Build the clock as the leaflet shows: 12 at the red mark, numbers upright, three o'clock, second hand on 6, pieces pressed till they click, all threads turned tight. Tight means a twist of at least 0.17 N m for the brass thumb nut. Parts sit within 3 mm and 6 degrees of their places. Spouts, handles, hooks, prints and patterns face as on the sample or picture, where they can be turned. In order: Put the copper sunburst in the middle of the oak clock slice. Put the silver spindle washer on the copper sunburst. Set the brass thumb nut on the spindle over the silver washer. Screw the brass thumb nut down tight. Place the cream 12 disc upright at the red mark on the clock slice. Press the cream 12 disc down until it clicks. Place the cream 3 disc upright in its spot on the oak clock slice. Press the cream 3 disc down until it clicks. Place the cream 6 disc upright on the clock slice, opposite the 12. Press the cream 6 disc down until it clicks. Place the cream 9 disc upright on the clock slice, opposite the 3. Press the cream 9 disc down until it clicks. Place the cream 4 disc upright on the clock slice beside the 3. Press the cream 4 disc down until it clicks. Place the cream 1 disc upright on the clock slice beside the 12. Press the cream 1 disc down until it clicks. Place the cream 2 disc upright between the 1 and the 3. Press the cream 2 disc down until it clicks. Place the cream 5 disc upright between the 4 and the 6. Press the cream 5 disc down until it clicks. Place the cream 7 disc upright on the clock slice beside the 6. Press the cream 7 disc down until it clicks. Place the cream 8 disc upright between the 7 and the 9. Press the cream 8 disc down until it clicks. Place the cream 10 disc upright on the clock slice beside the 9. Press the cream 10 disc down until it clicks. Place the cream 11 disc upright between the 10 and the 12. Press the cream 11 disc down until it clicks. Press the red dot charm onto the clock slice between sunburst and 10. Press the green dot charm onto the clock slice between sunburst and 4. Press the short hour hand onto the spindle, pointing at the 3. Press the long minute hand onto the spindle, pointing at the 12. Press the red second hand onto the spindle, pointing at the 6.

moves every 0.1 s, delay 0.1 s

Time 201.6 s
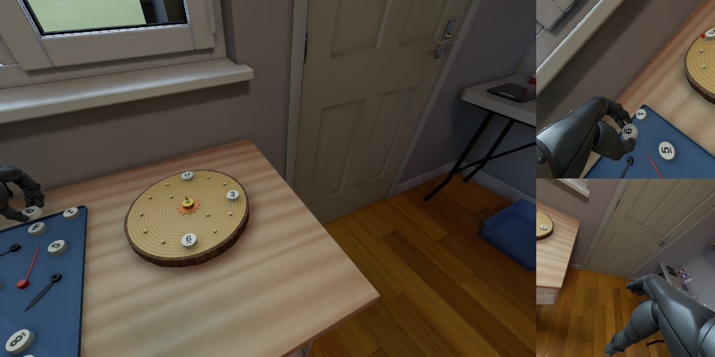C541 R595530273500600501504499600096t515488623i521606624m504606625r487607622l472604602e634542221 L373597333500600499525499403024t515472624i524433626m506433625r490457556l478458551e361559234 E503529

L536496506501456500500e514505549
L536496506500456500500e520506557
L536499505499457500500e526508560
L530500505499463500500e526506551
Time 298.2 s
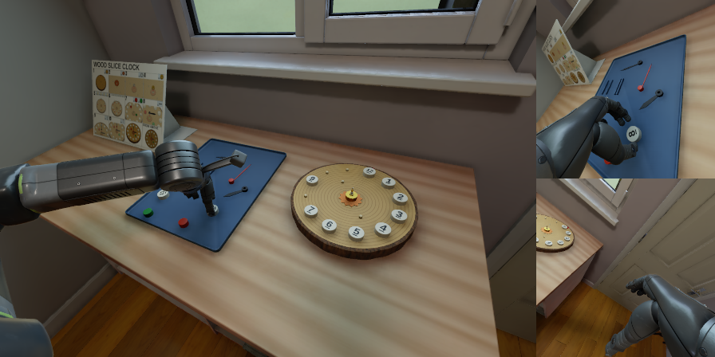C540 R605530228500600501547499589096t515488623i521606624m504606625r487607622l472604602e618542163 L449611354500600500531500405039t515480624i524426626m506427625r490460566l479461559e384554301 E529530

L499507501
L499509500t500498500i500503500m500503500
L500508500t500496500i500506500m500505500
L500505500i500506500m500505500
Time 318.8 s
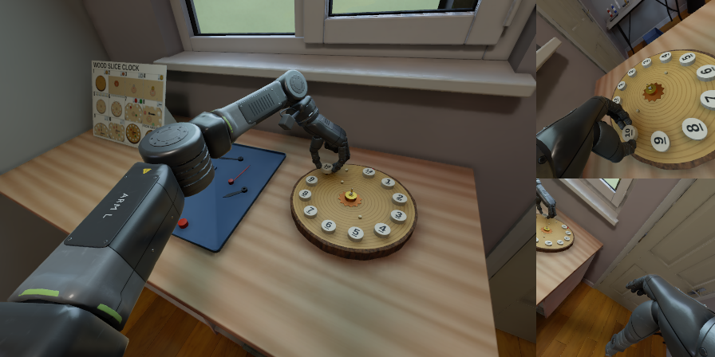C540 R605530228500600501547500589096t515488623i521606624m504606625r487607622l472604602e618542163 L526606378500600501403500526025t514475624i523435625m506435625r489457556l478458551e455558328 E529530

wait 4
L499501498499498500500
L498502497499497500500t501491498
L498504498
L498505500
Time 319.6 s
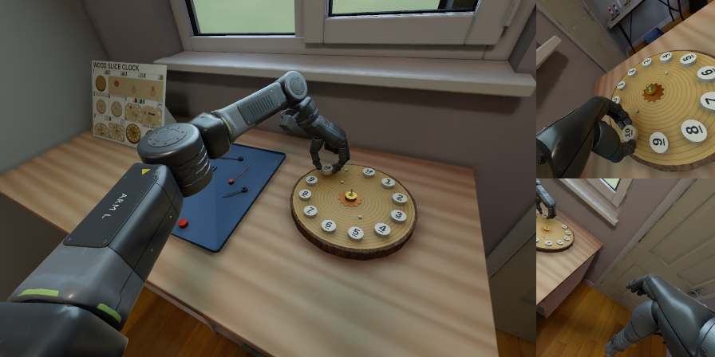C540 R605530228500600501547500589096t515488623i521606624m504606625r487607622l472604602e618542163 L526606377500600500403500524025t514475624i523435625m506435625r489457556l478458551e454558328 E529530

L499505500
L499503499
L499501499
hold
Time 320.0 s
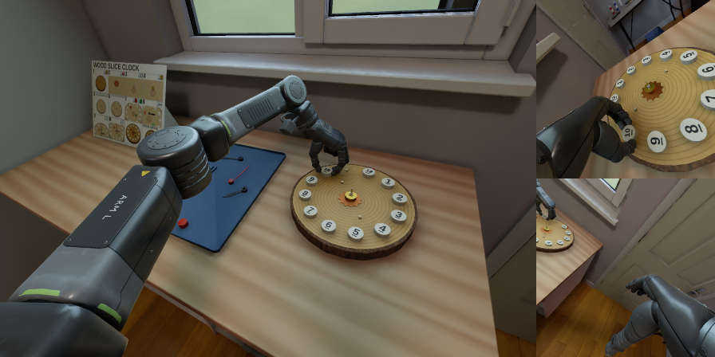C540 R605530228500600501547500589096t515488623i521606624m504606625r487607622l472604602e618542163 L526608377500600500403500523025t515475624i523435625m506435625r489457556l478458551e453559328 E529530

hold
L499499499t501496499i500502499m500503499
L499498499t501500500i500500501m500501500
L499497499t500501500i500499500m500499500
L498496499t500501500i500498500m500498500
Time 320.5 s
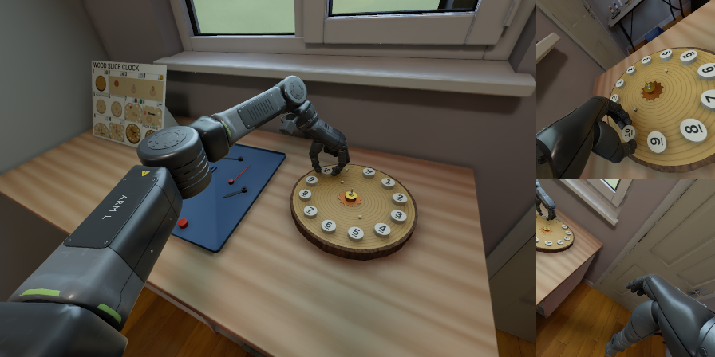C540 R605530228500600501547500589096t515488623i521606624m504606625r487607622l472604602e618542163 L526608377500600500403500523027t515476624i523435626m506435625r489457556l478458551e454559328 E529530

L498495499t500502500i500497500m500497500
L498494500t500503500i500497500m500497500
L498492501t500502500i500496500m500496500r500501502l500501501
L498491501t500496500i500503500m501503500r501502510l501503509
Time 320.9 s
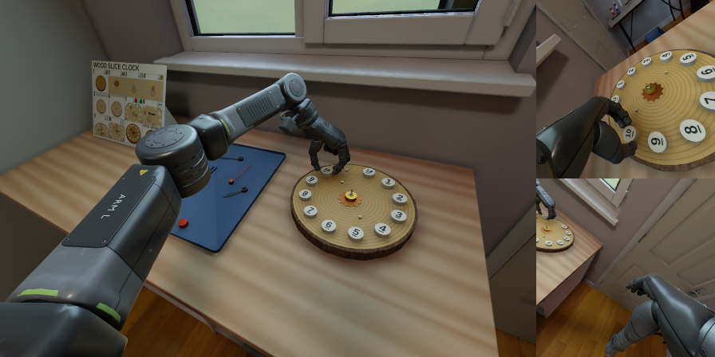C540 R605530228500600501547500589096t515488623i521606624m504606625r487607622l472604602e618542163 L526606377500600500403500523032t515478624i523432625m506431625r489457556l478458551e453559328 E529530

L499493501t501490500i500507500m500505500l501502509
L499496500t500488500i500510500m500510500
L499497499t500496499i500501499m500502499l500500502
L498497499t500501500i500501500m500502500
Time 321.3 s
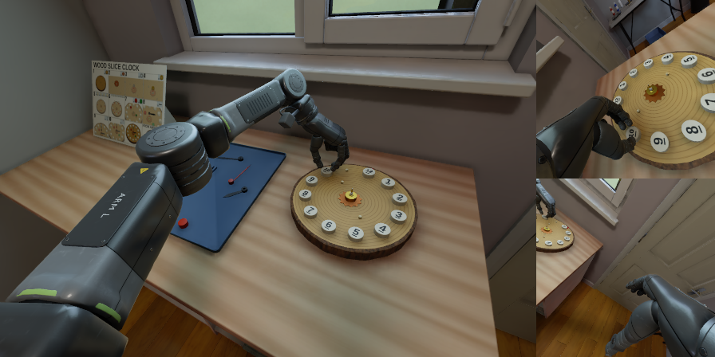C540 R605530228500600501547500589096t515488623i521606624m504606625r487607622l472604602e618542163 L526604377500600500403500523016t515469624i523439625m506438625r490459566l479461560e454558328 E529530

L498498500t500498500i500502500m500503500
Lt500498501i500503501
L499500499t500496500i500503500
L499501499
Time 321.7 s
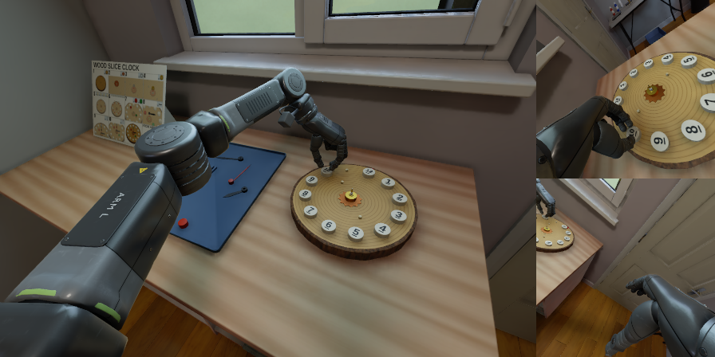C540 R605530228500600501547500589096t515488623i521606624m504606625r487607622l472604602e618542163 L526604377500600500403500523012t515468624i523440626m506441625r490459566l479461560e454557328 E529530

L499502500t501493498i500504499m500503499r500500499l500499498
L499503500t500499500i500501500m500501500r500501500l501500500
L499504499t500496499i500502499m500502499r500500499l500500499
L498505499t499502501i500498500m500498500r500500501l500500501
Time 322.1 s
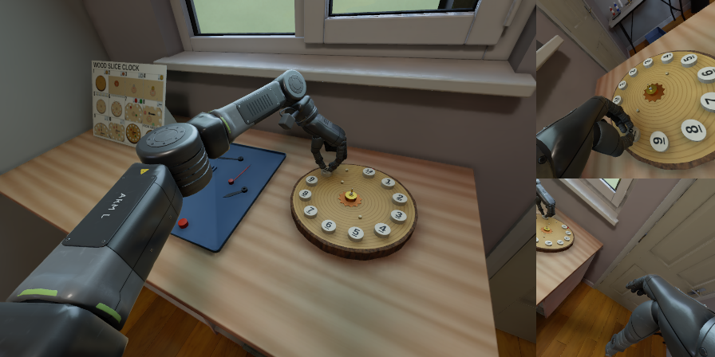C540 R605530228500600501547500589096t515488623i521606624m504606625r487607622l472604602e618542163 L526606377500600500403500523007t515464624i523443625m506443625r491460565l479461559e454558328 E529530

L498506499
L499508500i500498501m500498501
L499510500t500503501e500502499
L499512500i501498501
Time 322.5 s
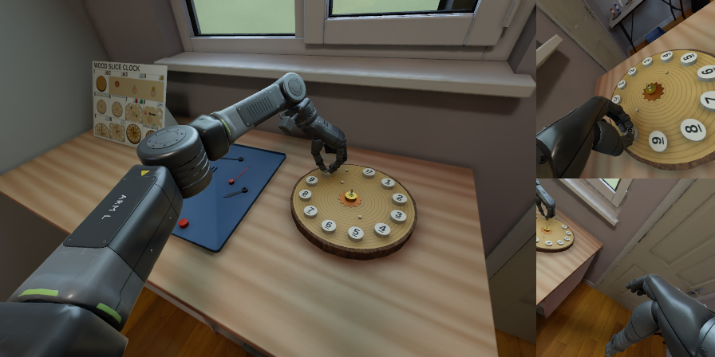C540 R605530228500600501547499589096t515488623i521606624m504606625r487607622l472604602e618542164 L526606378500600500403500523007t515463624i523442625m506441625r490460566l478461560e454559328 E529530

L498513500t500504501i501497501
hold
Lt500504502
Lt500505502i501496502m501499501
Li501495502m501498501
L498510500t500506502
L498504500
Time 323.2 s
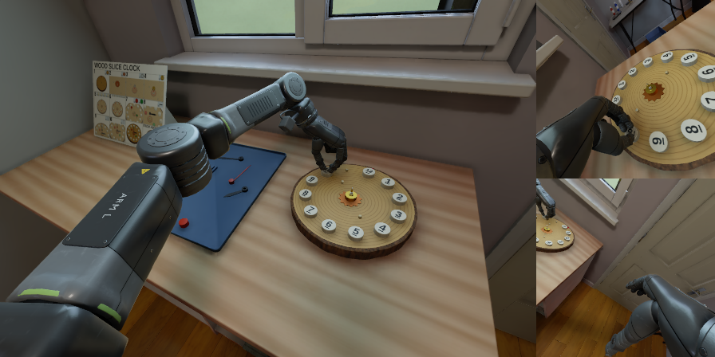C540 R605530228500600501547499589096t515488623i521606624m504606625r487607622l472604602e618542164 L526606378500600500403500523007t515464624i523443625m507441625r490460566l478461560e454558329 E529530

L498499500t500512501i501489501m500493500
L498496500t501519501i501482500m500486500
L498494500t500519499i500482499m500483499
L499493499t500508499i500492499m499489500
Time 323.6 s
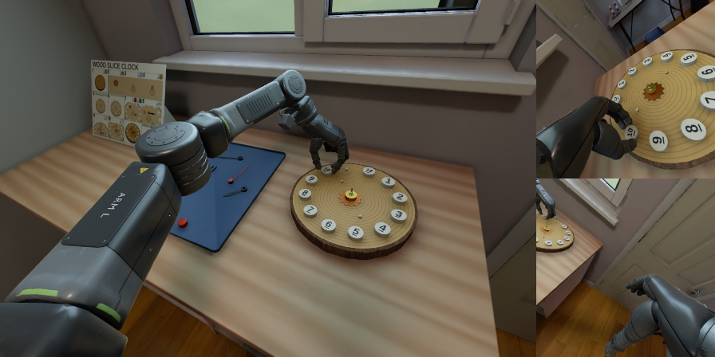C541 R605530228500600500547500589096t515488623i521606624m504606625r487607622l472604602e618542163 L525605377499600499403500523031t515477625i524430626m507432625r490460566l478461560e454557327 E529530

Lt500500499i499500500m499497500
L499497499t500497500m500502500
Lm500502500
Li500501500
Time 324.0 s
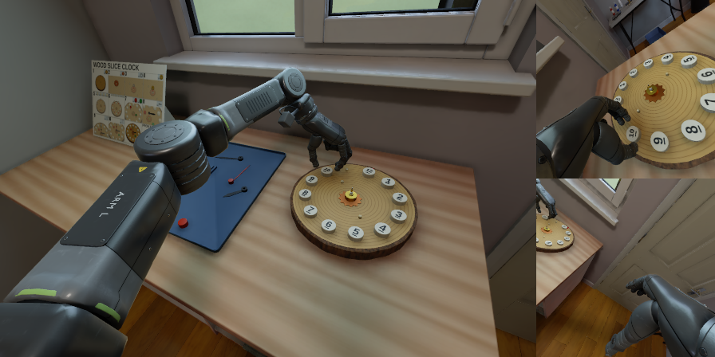C540 R605530228500600501547499589096t515488623i521606624m504606625r487607622l472604602e618542163 L525604377500600500403500523039t515480624i523426626m506426625r490460566l478461560e454557328 E529530

L499499499
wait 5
L499501499
L499503499501499499500
L499507500
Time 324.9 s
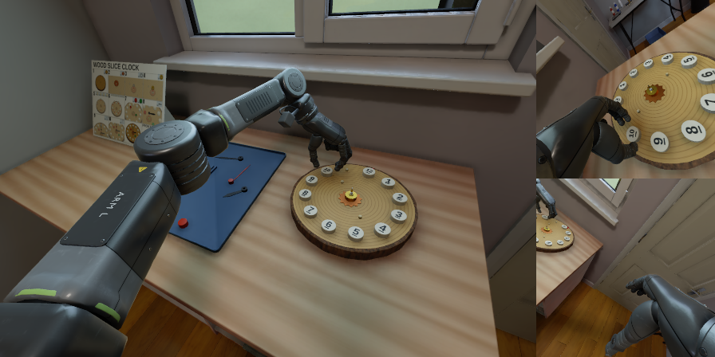C540 R605530228500600501547500589096t515488623i521606624m504606625r487607622l472604602e618542163 L526604377500600500403500523038t515480625i524427626m506426625r490460566l478461560e454557328 E529530

L499510500t500497500i500503500m500502500
L499509500t500495500i500506500m500504500
L499506500t500495500m500504500
Lt500495500i500506500m500504500
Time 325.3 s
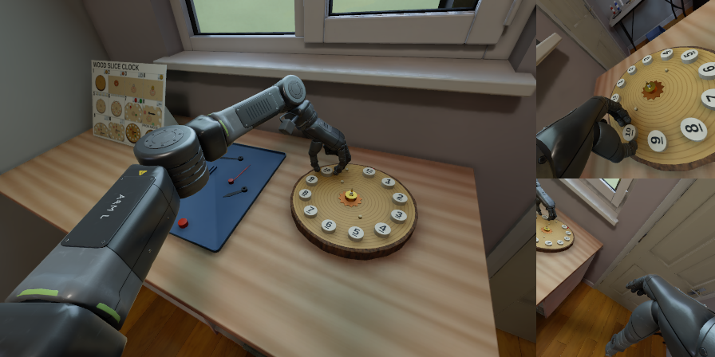C540 R605530228500600501547500589096t515488623i521606624m504606625r487607622l472604602e618542163 L526608377500600500403500522032t515477625i524431626m506429625r490460566l478461560e452559328 E529530

L499500499t500495500i500506500m500504500
Lt499500500i500506500m500504500
Li500500499m500504500
L499499500500499500500m500505500
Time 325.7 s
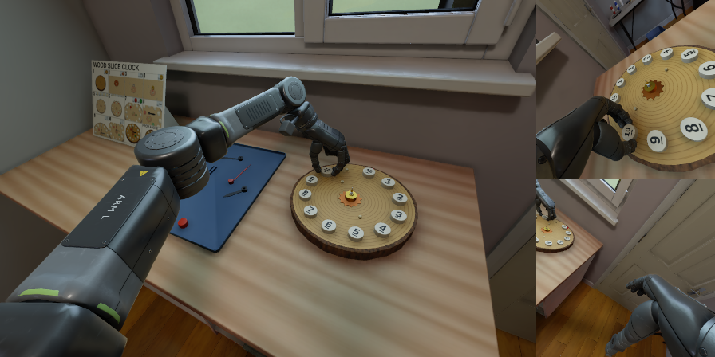C540 R605530228500600501547500589096t515488623i521606624m504606625r487607622l472604602e618542163 L526609377500600500403500522026t515475625i524435626m506433625r490460566l478461560e452559328 E529530

L499499500500498500500t501493499i499506499m500501500
L498499500500494500500t502483496i499511498m500504498r500500498l501500498
L498499499500490500500t502478494i499512498m500506497r500500497
L498499500500488500500m500507497l501500497
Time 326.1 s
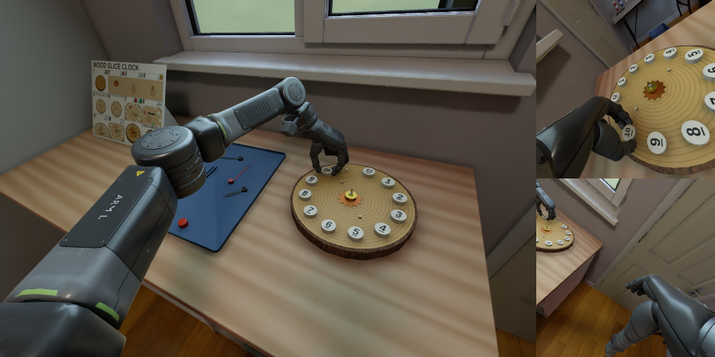C540 R605530228500600501547500589096t515488623i521606624m504606625r487607622l472604602e618542163 L526609377500600500401500517024t515474625i524436626m506434625r491460565l479461559e451559328 E529530

L499499500500488500500i498512497m500508497r499500497e487494500
L499499500500491500500t504481495r499500497l500500498
L499499500500495500500t505478493i497513495m499510496l500500498
Lt506476492i497514495m499511495r500500497l500500498
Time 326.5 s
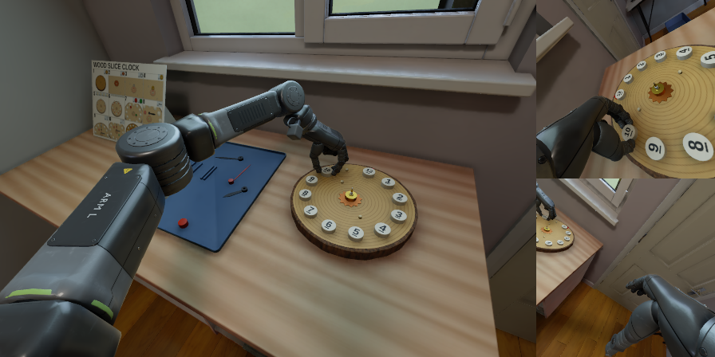C540 R605530228500600501547500589096t515488623i521606624m504606625r487607622l472604602e618542163 L526609377500600500400500502023t513473624i525436626m507434625r490460561l479461555e446557328 E529530

Lt507473491i497515495m499512495l501499498
Lr500499497l500499498
Li497515495r500499497l500499498
Ll500499498
